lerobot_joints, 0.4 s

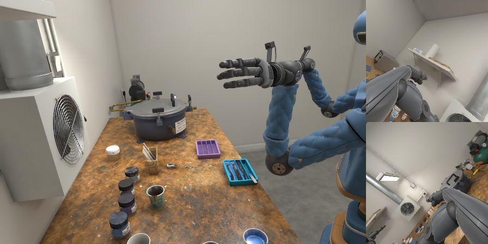R joints 43 28 -10 129 -104 61 -95, 449 -76 356, -16 99 -2, 99 16 -2, 96, tips 17 -13 122, 29 106 124, 6 107 125, -18 107 121. L joints 52 8 11 139 -57 -86 66, 405 510 433, 80 59 -10, 55 -79 -29, 96, tips 17 13 122, 29 -106 123, 6 -107 125, -18 -107 121. Torso joints 363. Camera 116 1024 529, 60 -72 -35, -78 -62 -7
{"right_j1.pos": 43.1, "right_j2.pos": 28.4, "right_j3.pos": -10.1, "right_j4.pos": 128.7, "right_j5.pos": -103.5, "right_j6.pos": 60.7, "right_j7.pos": -94.8, "right_grip.pos": 100, "right_thumb_x.pos": 16.8, "right_thumb_y.pos": -12.7, "right_thumb_z.pos": 121.9, "right_index_x.pos": 29.1, "right_index_y.pos": 105.9, "right_index_z.pos": 123.5, "right_middle_x.pos": 5.6, "right_middle_y.pos": 107.0, "right_middle_z.pos": 124.6, "right_ring_x.pos": -18.0, "right_ring_y.pos": 106.8, "right_ring_z.pos": 121.1, "left_j1.pos": 51.6, "left_j2.pos": 8.4, "left_j3.pos": 11.4, "left_j4.pos": 139.0, "left_j5.pos": -57.3, "left_j6.pos": -85.6, "left_j7.pos": 66.4, "left_grip.pos": 100, "left_thumb_x.pos": 16.8, "left_thumb_y.pos": 12.6, "left_thumb_z.pos": 122.0, "left_index_x.pos": 29.1, "left_index_y.pos": -105.9, "left_index_z.pos": 123.5, "left_middle_x.pos": 5.6, "left_middle_y.pos": -106.9, "left_middle_z.pos": 124.6, "left_ring_x.pos": -18.0, "left_ring_y.pos": -107.0, "left_ring_z.pos": 121.0, "t1.pos": 362.9}

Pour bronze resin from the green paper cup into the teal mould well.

{"right_j1.pos": 44.0, "right_j2.pos": 33.3, "right_j3.pos": -14.3, "right_j4.pos": 126.7, "right_j5.pos": -101.5, "right_j6.pos": 55.0, "right_j7.pos": -94.4, "right_grip.pos": 100, "right_thumb_x.pos": 16.8, "right_thumb_y.pos": -12.7, "right_thumb_z.pos": 121.9, "right_index_x.pos": 29.1, "right_index_y.pos": 105.9, "right_index_z.pos": 123.5, "right_middle_x.pos": 5.6, "right_middle_y.pos": 107.0, "right_middle_z.pos": 124.6, "right_ring_x.pos": -18.0, "right_ring_y.pos": 106.8, "right_ring_z.pos": 121.1, "left_j1.pos": 52.8, "left_j2.pos": -2.0, "left_j3.pos": 15.9, "left_j4.pos": 137.2, "left_j5.pos": -60.3, "left_j6.pos": -75.0, "left_j7.pos": 62.4, "left_grip.pos": 100, "left_thumb_x.pos": 16.8, "left_thumb_y.pos": 12.6, "left_thumb_z.pos": 122.0, "left_index_x.pos": 29.1, "left_index_y.pos": -105.9, "left_index_z.pos": 123.5, "left_middle_x.pos": 5.6, "left_middle_y.pos": -106.9, "left_middle_z.pos": 124.6, "left_ring_x.pos": -18.0, "left_ring_y.pos": -107.0, "left_ring_z.pos": 121.0, "t1.pos": 406.5}
